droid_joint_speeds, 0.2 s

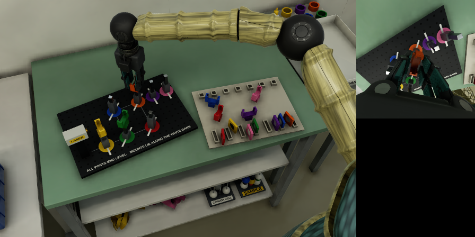R joints 116 7 63 67 124 81 98, 869 98 933, -1 0 -100, -73 -68 1, 27. Torso joints 460. Camera 82 354 1849, 51 -27 -81, -49 -87 -1

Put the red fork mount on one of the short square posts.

[0.08, -0.01, 0.04, -0.07, 0.05, 0.12, -0.04, 0.76, 0.000]
